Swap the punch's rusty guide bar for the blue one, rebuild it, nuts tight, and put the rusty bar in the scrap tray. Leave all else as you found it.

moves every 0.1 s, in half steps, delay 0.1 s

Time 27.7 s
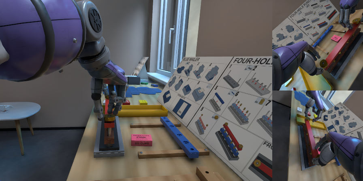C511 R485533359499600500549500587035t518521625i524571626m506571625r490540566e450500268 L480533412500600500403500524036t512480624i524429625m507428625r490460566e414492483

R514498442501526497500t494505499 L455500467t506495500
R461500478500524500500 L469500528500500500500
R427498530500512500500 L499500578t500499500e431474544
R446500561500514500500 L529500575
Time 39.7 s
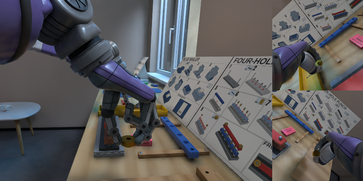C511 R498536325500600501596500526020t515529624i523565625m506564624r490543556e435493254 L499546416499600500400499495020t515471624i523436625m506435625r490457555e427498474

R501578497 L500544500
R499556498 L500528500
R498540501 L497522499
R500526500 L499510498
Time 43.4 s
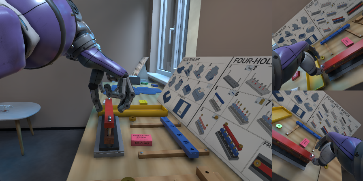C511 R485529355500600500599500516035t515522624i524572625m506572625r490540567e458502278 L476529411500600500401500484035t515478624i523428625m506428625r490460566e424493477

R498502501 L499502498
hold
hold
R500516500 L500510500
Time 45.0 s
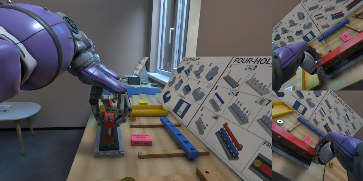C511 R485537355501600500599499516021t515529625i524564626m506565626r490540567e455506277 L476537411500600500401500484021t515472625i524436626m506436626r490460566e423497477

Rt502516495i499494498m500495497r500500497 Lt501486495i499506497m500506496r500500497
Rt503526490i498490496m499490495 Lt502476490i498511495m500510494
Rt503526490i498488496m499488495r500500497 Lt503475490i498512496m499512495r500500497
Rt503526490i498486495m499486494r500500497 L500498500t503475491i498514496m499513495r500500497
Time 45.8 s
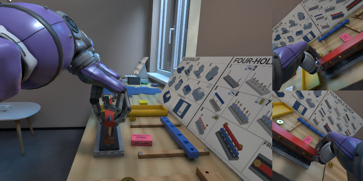C511 R485536355500600500599500516018t515531624i523564625m506564625r490540560e455506277 L476536411500600500401500484018t515470624i523436625m506436625r490459560e423497477

R500474500r500501497 L500476500
R500460500 L500460500
R508454498 L508454498r500499498e512472501
R521458498t503526490r500501499 L521458498
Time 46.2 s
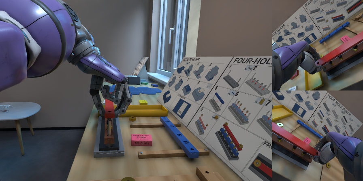C511 R485530355501600500599499516018t515531624i523564625m506564625r490541557e457504278 L476530411500600500401500484018t515470624i523436625m506436625r490458558e424494477

R542470493499502503500 L543470495
R565486490 L568484491500502500500
R585496489r500501499e505488502 L585494489
R591500488e506488503 L594500488500502500500
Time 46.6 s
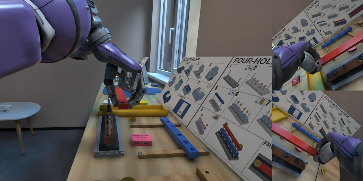C511 R498525354499600500599501515018t515531624i524564625m506564625r490542556e459500279 L490524409500600500401500485018t515470624i523436625m506436625r490458556e431491472

R589500489501502497500e508492507 L594502488
R588502487e510496515 L591502488
R576516489e507502512 L577516491
R559538491e503510510 L562536492
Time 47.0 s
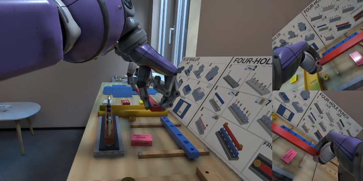C511 R515525352499600500599501514018t515531624i524564625m506564625r490543555e461498281 L507525407499600500401499486018t515470624i523436625m506436625r490458556e438490466

R540562494 L543562495499502498500
R523580497 L523582497
R511588499 L511590499e493538495
R503582501 L503582501e493532495
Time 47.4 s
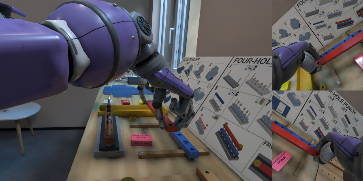C511 R522539351499600500599501514018t515531624i524564625m506564625r490543555e460503283 L514539407499600500401499487018t515470624i523436625m506437625r490458556e441496461

R498566501 L500564500e492528498
R498548501 L498548501e494522497
R500530500 L500530500
R500518500 L500520500
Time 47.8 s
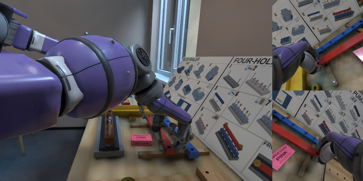C511 R523552351500600500599500514018t515531624i524564625m506564625r490543555e458509283 L515552407500600500401500487018t515470624i523436625m506437625r490458556e439502460

R497514499 L500512500t502474490r500499500
L500506500
R500500500
hold
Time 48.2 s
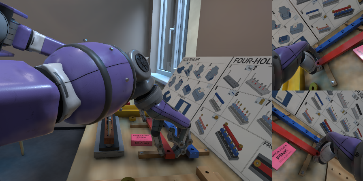C511 R522554351500600500599500514018t515531624i523564625m506564625r490543555e457510283 L515554407500600500401500487018t515470624i523437625m506436625r490457556e439503459

hold
R500500500t501514496i499493498m500493498 Lt501487496i499507498m500506498
Rt501500500i500499500m500499500 Lt500499500i500501500m500501500
Rt500499500i500501500m500501500 Lt500501500i500499500m500499500
Rt500499500i500502500m500502500 Lt500501500i500498500m500498500
Rt500499500i500502500m500502500 Lt500501500i500497500m500497500
Rt500498500i500503500m500503500 Lt500502500i500496500m500497500
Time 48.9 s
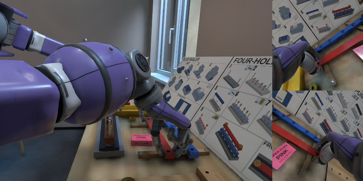C511 R522554351500600500599500514023t515528624i524566625m506566625r490543555e457510283 L515554407500600500401500487023t515473624i523435625m506435625r490457556e439503459

Rt500493500i500506500m500505500r500499504 L500500500t500506500i500492500m500494500r500502504
Ri500506500r500499505 Li500491500r500501505
Ri500505500r500499506 Li501492500r500501505
Ri500503500r500499506 Lt500501500r500501505
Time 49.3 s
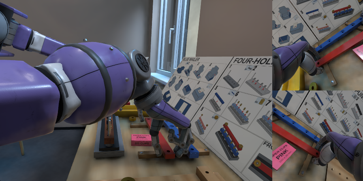C511 R522554351500600500599500514035t515522624i524572625m506571625r490542560e457510283 L515554407500600500401500487036t515478624i523426625m506429625r490458561e439503459

R500490500i500503500r500499505 L500496500i500501500r500501505
R500472500r500499504 L500488500i500503500r500501504
R500446500i500499500 L500472500
R498424501i500497500 L500454500
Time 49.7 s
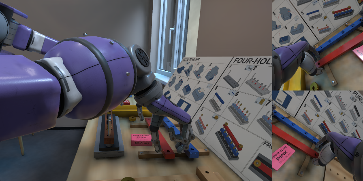C511 R522548351500600500599500514037t515521624i524575625m506572625r490540566e458508283 L515551407500600500401500487036t515479624i524427625m506428625r490460566e439502460

R490412503500498500500t500505500i500496500m500495500e516460496 L497432504
R481406508500494500500i500496500 L493410508500502500500
R467426511498488501500t500505500i500496500m500495500 L483412518500506500500e494454526
R455454517498482501500t500504500i500496500m500497500 L471424531500510500500e479456541
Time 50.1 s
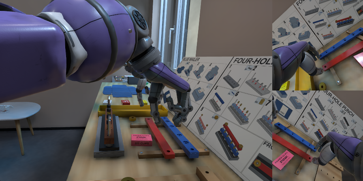C511 R520531352501600500599499517028t515525624i524570625m506567625r490540566e460502282 L514536408500600500401500488036t515479624i524428625m506428625r490460566e439497462

R440478523501476502500i500496500 L458448549500514500500
R424494527501470502500i500496500 L444474564501520502500
R412498531500466500500t500506499i500498500m500497499r500500499 L434490576501524502500
R410500535500464500500t500501500m500499500r499500500 L431498578500524500500
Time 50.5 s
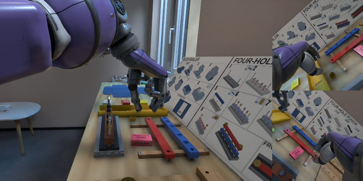C511 R503527358501600500592499539020t515529624i524565625m506564625r490540566e459500278 L501527421500600501400500502036t515479624i524428625m506428625r490460566e426490477

R415502532499466503500r500500501 L431502578498524501500
R422506528499470503500m500501500r500500501e494500494 L431502578499524503500
R437518522501476502500m500501500 L434502576501524502500
R458534515501484502500t500499500 L440500571500522500500
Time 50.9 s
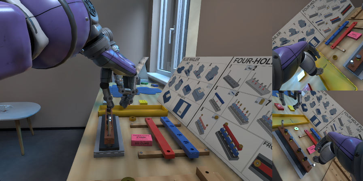C511 R486528363500600500581500558020t515530624i524565625m506564625r490540566e457501276 L487527437501600501402501520036t515479624i524428625m506428625r490460566e404487489

R479542507501492502500 L452502555498516501500
R493532504500496500500 L468500538498510501500
R500520500 L483500518501506502500
L495500507
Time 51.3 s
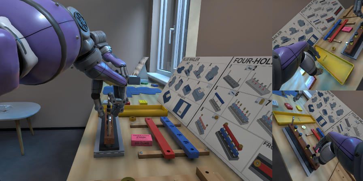C511 R483535364500600500579500561021t515529624i524565625m506565625r490540566e455504276 L479527446501600500404501529036t515479624i524428625m506428625r490460566e392485492

hold
hold
L500500500
R500504500
R500514500
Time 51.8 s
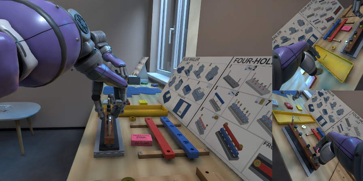C511 R483535364500600500579500561021t515529624i524565625m506565625r490540566e455505276 L479527446500600500404500529036t515479624i524428625m506428625r490460566e392484492

R500524500
R500528500
R500528500
R500522500
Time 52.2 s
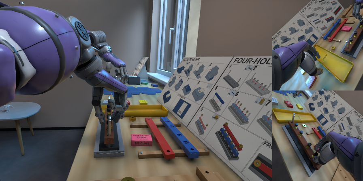C511 R483540364500600500579500561021t515529624i524565625m506565625r490540566e454507276 L479527446500600500404500529036t515479624i524428625m506428625r490460566e392484492

R500514500
hold
R500502500
Rt500503500i500498500m500498500
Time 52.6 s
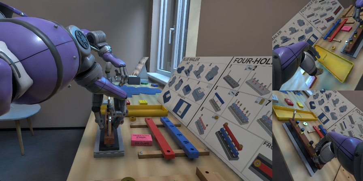C511 R483543364500600500579500561021t515529624i524565625m506565625r490540566e453508275 L479527446500600500404500529036t515479624i524428625m506428625r490460566e392484492

Rt500505500i500496500m500495500
Rt500505500
Rt500505500i500496500m500495500
Rt500504500i500496500m500495500
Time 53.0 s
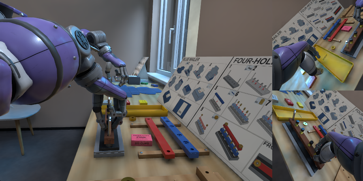C511 R483543364500600500579500561012t515534624i524562625m506560625r490540566e453508275 L479527446500600500404500529036t515479624i524428625m506428625r490460566e392484492

Rt500504500i500496500m500495500
Rt500501500i500496500m500499500
Rt500499499i500496500
Ri500496500m500501499
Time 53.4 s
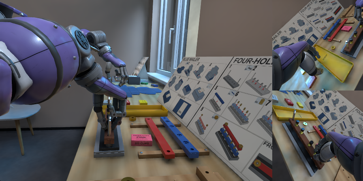C511 R483543364500600500579500561007t515536625i524557625m506557626r490540566e453508275 L479527446500600500404500529036t515479624i524428625m506428625r490460566e392484492

Ri500495500
Rt500503500i500500499m500498500
Rt501508498i499499499m500496499r500500498
Rt501507498i499500499m500497499r500500497
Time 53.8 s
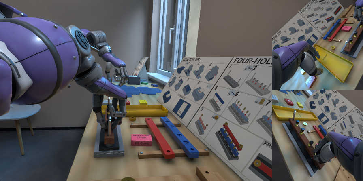C511 R483543364500600500579500561006t515535624i524554625m506557625r490540566e453508275 L479527446500600500404500529036t515479624i524428625m506428625r490460566e392484492

Rr500500497
R500498500t500505499i499497499m500497499r500500497
R500496500t500506499i499496499r500500497
R500492500m500496498r500500497
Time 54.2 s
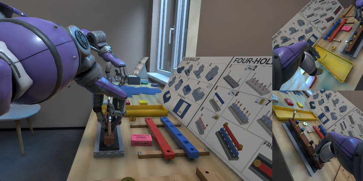C511 R483543364500600500579500561005t515536624i523555625m506557625r490540562e453508275 L479527446500600500404500529036t515479624i524428625m506428625r490460566e392484492

R500486500t501507498r500500497
R500480500r500501497
R500472500t501508497r500501497
R502464499500502500500
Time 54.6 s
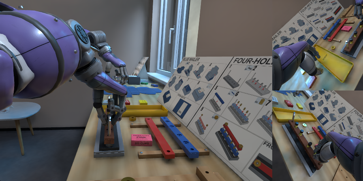C511 R483540364500600500579500561004t515537624i523555625m506556625r490541558e453507275 L479527446500600500404500529036t515479624i524428625m506428625r490460566e392484492

R520466499500504500500r500501498
R542476498500508500500m499495498e516482509
R571486496500514500500t500508498i499496498r500501499e519484515
R592494494500518500500r500501499
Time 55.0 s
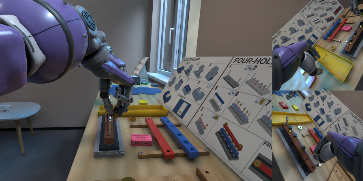C511 R489533364500600500582500558004t515537624i523555625m506556625r490542556e456504277 L479527446500600500404500529036t515479624i524428625m506428625r490460566e392484492

R607498493500520500500m500496498
R611500491500520500500t501510497i500495498m500495498
R611502491500522500500
R611504491499522498500
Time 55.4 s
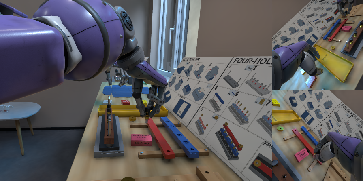C511 R512533363499600500589501545003t515537624i524555625m506556625r490543555e460503283 L479527446500600501404500529036t515479624i524428625m506428625r490460566e392485492

R603516493499520498500t500509497i499496499e523494542
R594528493501518497500e520498541
R570544494501514497500e511508533
R539550497
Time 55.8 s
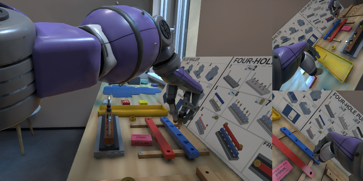C511 R534538362499600500595501532003t515538624i524554625m506556625r490543555e466502294 L479527446500600501404500529036t515479624i524428625m506428625r490460566e392485492

R515538499499504498500
R504522498499502498500
R500508500
hold
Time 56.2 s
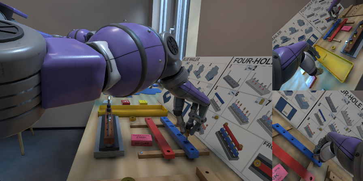C511 R536544361500600500595500530003t515538624i524554625m506556625r490543555e466504295 L479527446500600500404500529036t515479624i524428625m506428625r490460566e392484492

hold
hold
R500504500
R500508500
R500512500
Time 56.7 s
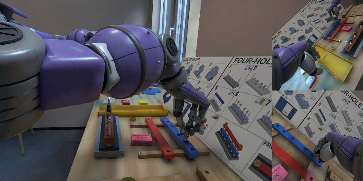C511 R536545361500600500595500530003t515538624i524554625m506556625r490543555e465505295 L479527446500600500404500529036t515479624i524428625m506428625r490460566e392484492

R500516500
R500520500
R500520500
R500512500
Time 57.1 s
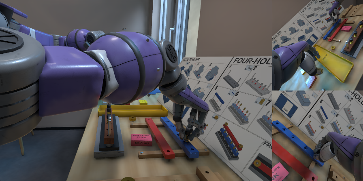C511 R536549361500600500595500530003t515538624i524554625m506556625r490543555e465506296 L479527446500600500404500529036t515479624i524428625m506428625r490460566e392484492

hold
hold
hold
Rt500504498i499498499m500497498
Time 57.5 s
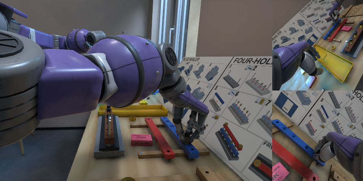C511 R536549361500600500595500530003t515537624i524554625m506556625r490543555e465507296 L479527446500600500404500529036t515479624i524428625m506428625r490460566e392484492

Rt499500500i500499500m500499500
Rt500499500i500501500m500501500
Rt500499500i500502500m500502500
Rt500499500i500503500m500503500
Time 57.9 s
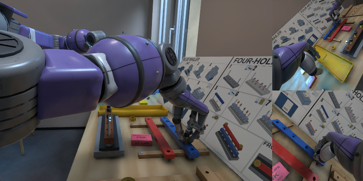C511 R536549361500600500595500530006t515535624i524555625m506557625r490543555e465507296 L479527446500600500404500529036t515479624i524428625m506428625r490460566e392484492

Rt500498500i500503500m500503500
Rt500494500i500508500m500506500r500498504
Rr500499505
Rr500499505
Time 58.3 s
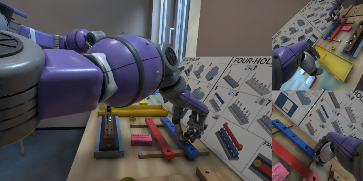C511 R536549361500600500595500530015t515532624i524561625m506562625r490542557e465507296 L479527446500600500404500529036t515479624i524428625m506428625r490460566e392484492

Rr500499506
R500496500m501501500r500499505
R500490500r500499504
R500476500
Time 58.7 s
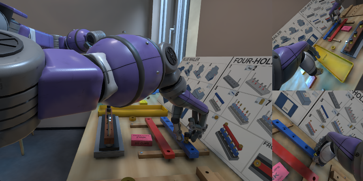C511 R536548361500600500595500530020t515529624i524564625m506565625r490541564e465507296 L479527446500600500404500529036t515479624i524428625m506428625r490460566e392484492

R500460500
R488448504
R468442508
R440450516
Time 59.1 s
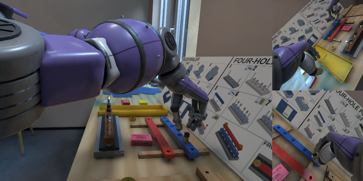C511 R534540362500600500595500530021t515529624i524564625m507565625r490540566e466504295 L479527446500600500404500529036t515479624i524428625m506428625r490460566e392484492

R413470524e492496477
R393488530e490504481
R388498533e492510489
R386500534e494514497
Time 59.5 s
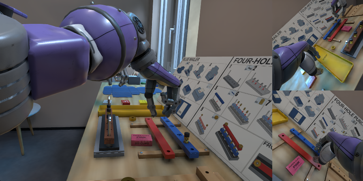C511 R512533368501600500595499530021t515529624i524564625m507565625r490540566e464503290 L479527446500600500404500529036t515479624i524428625m506428625r490460566e392484492

R388502533e497516506
R390502532e500516516
R398504530e503518523
R419506523
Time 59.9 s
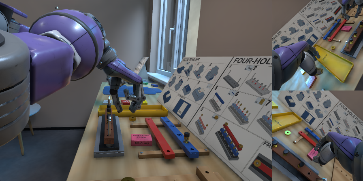C511 R492534373501600500595499530021t515529624i524564625m507565625r490540566e463506292 L479527446500600500404500529036t515479624i524428625m506428625r490460566e392484492

R447510515
R471510509
hold
hold
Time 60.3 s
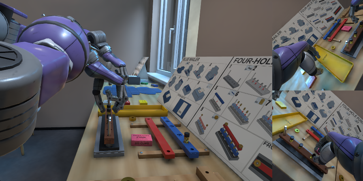C511 R482535375500600500595500530021t515529624i524564625m507565625r490540566e463509295 L479527446500600500404500529036t515479624i524428625m506428625r490460566e392485492

hold
R500510500
R500520500
R500528500
R500530500
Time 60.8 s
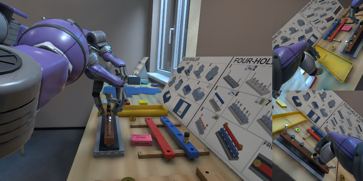C511 R482537375500600500595500530021t515529624i524564625m507565625r490540566e463510295 L479527446500600500404500529036t515479624i524428625m506428625r490460566e392484492

R500526500
R500520500
R500510500
R500504500
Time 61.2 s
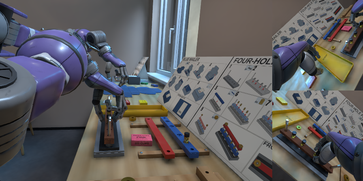C511 R482543375500600500595500530021t515529624i524564625m507565625r490540566e461513294 L479527446500600500404500529036t515479624i524428625m506428625r490460566e392484492

hold
Rt500502500i500498500m500497500
Rt500504500i500496500m500495500
Ri500496500
